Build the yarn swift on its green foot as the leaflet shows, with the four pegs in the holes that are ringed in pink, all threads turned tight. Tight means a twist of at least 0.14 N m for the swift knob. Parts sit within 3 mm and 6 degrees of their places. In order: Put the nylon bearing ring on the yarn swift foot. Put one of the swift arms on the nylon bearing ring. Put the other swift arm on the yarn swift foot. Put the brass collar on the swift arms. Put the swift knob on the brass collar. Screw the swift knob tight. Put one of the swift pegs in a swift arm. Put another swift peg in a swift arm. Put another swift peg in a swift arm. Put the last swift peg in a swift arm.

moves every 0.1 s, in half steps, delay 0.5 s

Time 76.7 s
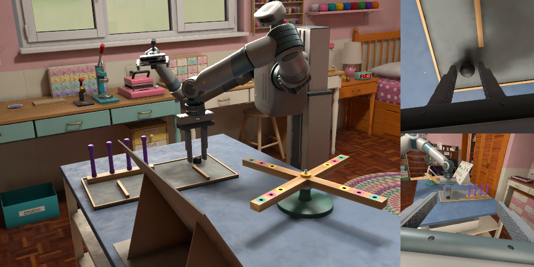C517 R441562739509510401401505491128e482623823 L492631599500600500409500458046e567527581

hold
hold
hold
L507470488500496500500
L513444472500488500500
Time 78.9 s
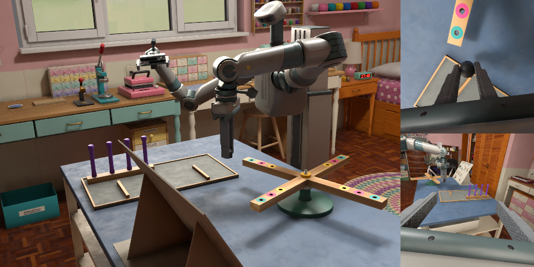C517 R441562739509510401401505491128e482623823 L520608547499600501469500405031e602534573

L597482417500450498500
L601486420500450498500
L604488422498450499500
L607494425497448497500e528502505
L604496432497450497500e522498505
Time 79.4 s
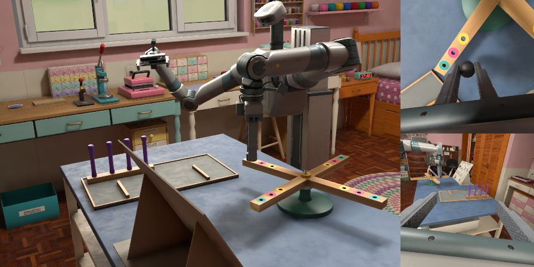C517 R441562739509510401401505491128e482624823 L538604529499600501504501400031e611538573

L578498451498464499500
hold
hold
L506496500500498498500
hold
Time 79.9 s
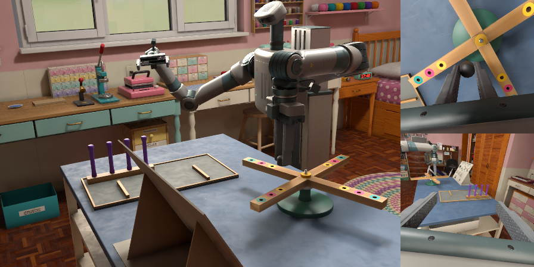C517 R441562739509510401401505491128e482623823 L558603513499600501539501408031e618541573

hold
hold
L520498507
L538500511
L540502510
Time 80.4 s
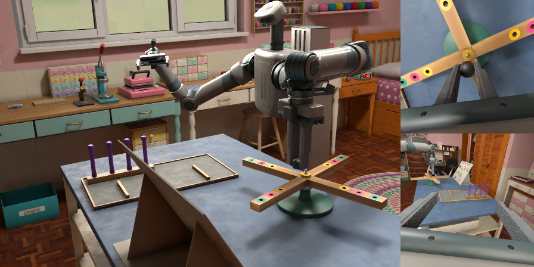C517 R441562739509510401401506491128e482624823 L563603510500600500547500412031e619540574

L529502509
L514506505
L505508503
L503510503
L503510503
L503508503
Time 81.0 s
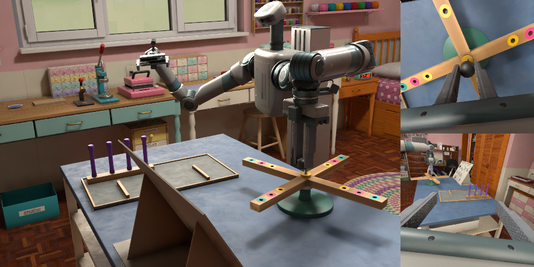C517 R441562739510510401401505491128e482624823 L568604510500600500547500412031e624540575

hold
hold
hold
hold
hold
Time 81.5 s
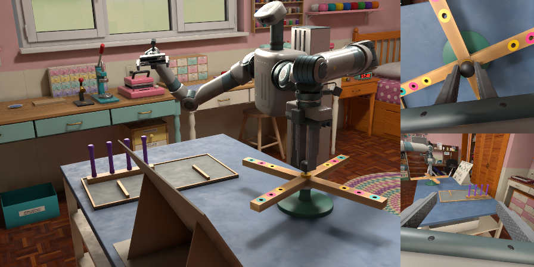C517 R441562739509510401401505491128e482624823 L569606511500600500547500412031e625541575

hold
L502500501
L502502501
hold
hold
L502500501
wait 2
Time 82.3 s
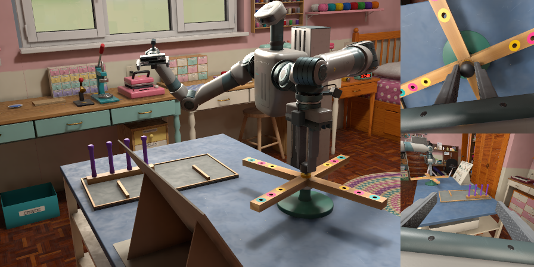C517 R441562739509510401401505491128e482624823 L569607511500600500547500412031e625541575

L502500501500540500500
L502500501500580500500
L502500501500614500500e499514496
L502500501498626500500
L502500501498630500500
L502500501500630500500
L502500501500630500500
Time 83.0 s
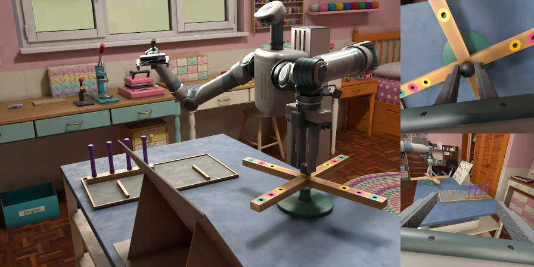C517 R441562739509510401401505491128e482624823 L569607511500600500538500408031e625542574

L502500501500630500500
L502500501500630500500
L502500501500630500500
L502500501500630500500e500510498
L503498503500630500500
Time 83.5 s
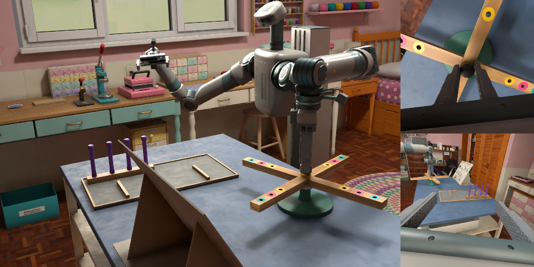C517 R441562739509510401401505491128e482624823 L569607511500600500454500411031e626545574

L503498503500628500500
L503498503500622500500
L503498503500588500500
L503498503500550500500
hold
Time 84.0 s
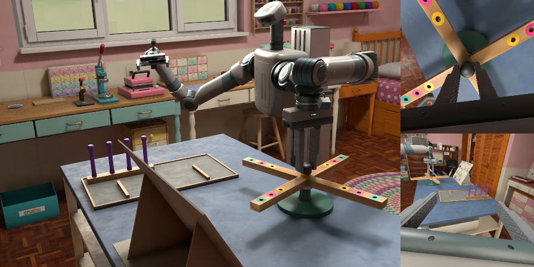C517 R441562739509510401401505491128e482623823 L569607511500600500402500482031e626548573

hold
hold
hold
L502498501500500500510
L502498501500500500509
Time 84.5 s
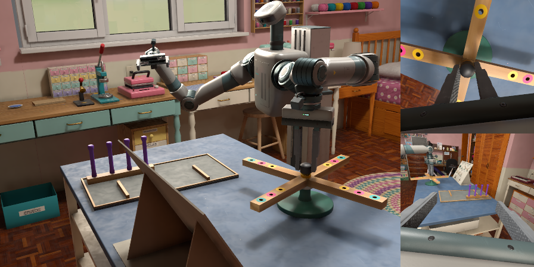C517 R441562739509510401401505491128e482623823 L569607511500600500411500546031e626549573

hold
hold
L501498504500474500500
L501498504500430500500
L503498503500388500500
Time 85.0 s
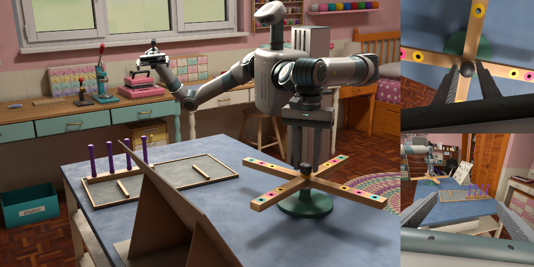C517 R441562739509510401401505491128e482623823 L569607511500600500412500547040e626549573

L502496501500366500500e494488501
L502496501500358500500
L500496502500354500500
L501498504500354500500
L501498504498354500500
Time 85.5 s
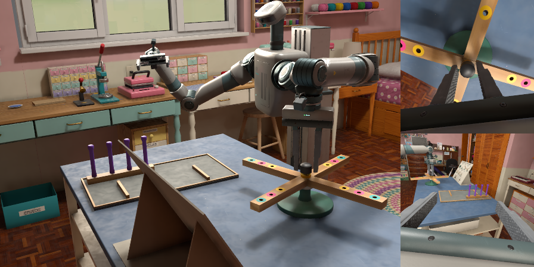C517 R441562739509510401401505491128e482623823 L569608511500600500402500519040e626549573

L503498503498354500500e497482503
L502496501500354500500
L503496503500354500500
L500496502500354500500e490480502
L500496502500354500500
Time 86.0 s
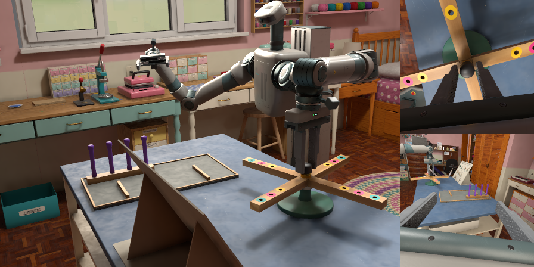C517 R441562739509510401401505491128e482623823 L569608511500600500432500427040e626546574

L501496504500354500500
L501498504500354500500
L503498503500354500500e489476505
L502498501500354500500
L502496501498354500500
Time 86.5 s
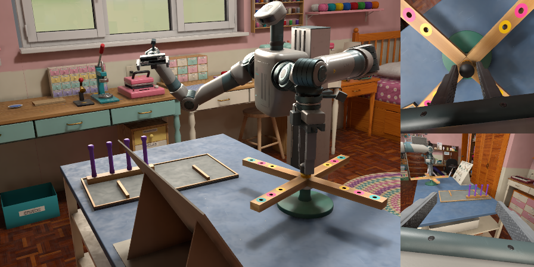C517 R441562739509510401401505491128e482623823 L569607511500600500528500404040e625542575

L501498504498354500500e487470507
L502496501498354500500
L503496503500354502500
L500496502500354502500e479468507
L500496502500354502500
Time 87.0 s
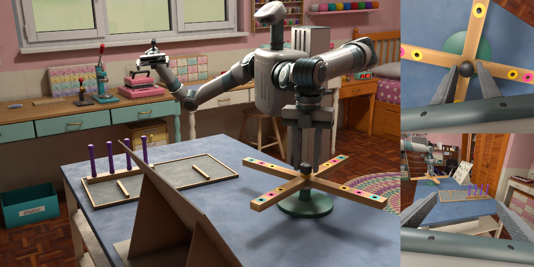C517 R441562739509510401401505491128e482624823 L569608511501600500597500475040e624537576

L500498502500354500500
L500498502498354500500e474464511
L503498503500354500500
L503496503498354500500
L503496503500354500500e464462513
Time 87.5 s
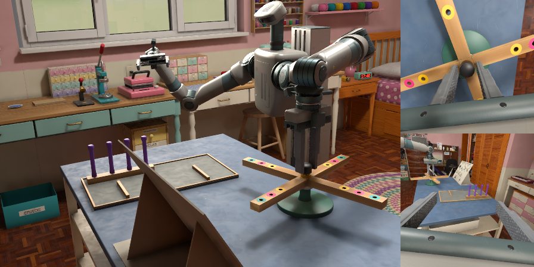C517 R441562739509510401401505491128e482623823 L569608511500600500571500570040e621530577

L500496502498378500500
L500496502500422500500
hold
hold
hold
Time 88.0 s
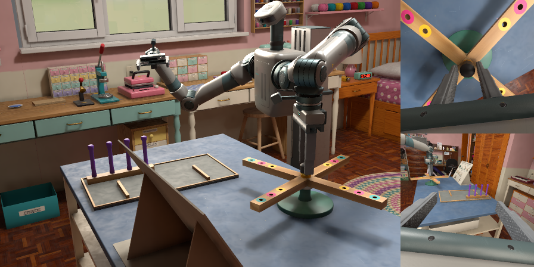C517 R441562739509510401401505491128e482624823 L569608511500600500476500597040e616523580

hold
hold
hold
hold
L503496503
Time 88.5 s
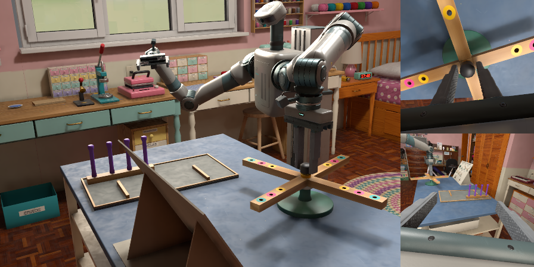C517 R441562739509510401401505491128e482624823 L569607511500600500445500584040e613520581

hold
hold
L501498504
hold
hold
L502496501498500500460
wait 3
L501496504500506500500
L501496504500544500500
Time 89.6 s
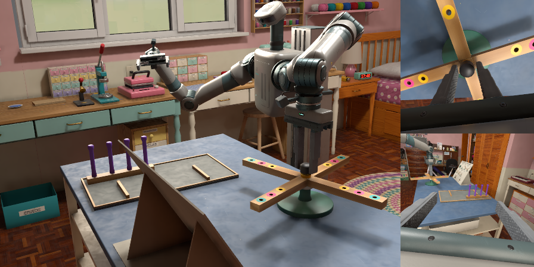C517 R441562739509510401401505491128e482624823 L569608511500600500445500584038e613520581

L501496504500590500500
L501496504500626500500e526534487
L501496504500640500500
L501496504500644500500
L501496504500646500500e521540486
L501496504500646500500
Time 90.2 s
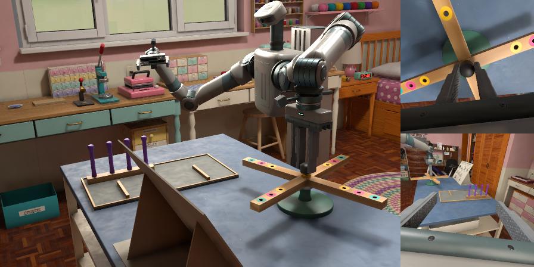C517 R441562739509510401401505491128e482624823 L569608511500600500462500593030e615521581

L501496504500646500500
L501496504500646500500e515538488
L501496506500646500500
L501496506502646500500
L501496506502646500500e506532490
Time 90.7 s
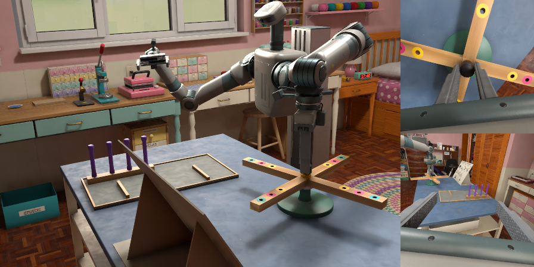C517 R441562739509510401401505491128e482624823 L569608511500600500558500581030e620529578

L501496506502648500500
L503496505502648500500
L503496505502646500500
L503496505500646500500e502526491
L503496505500646500500
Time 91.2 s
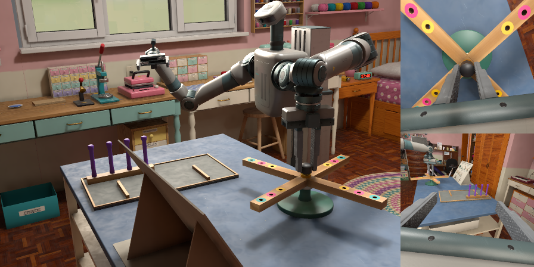C517 R441562739509510401401505491128e482624823 L569608511500600500600500492030e624536576

L503496505500646500500
L503494505500646500500
L503494505500646500500e498522492
L503494503500646498500
L505494503500646498500
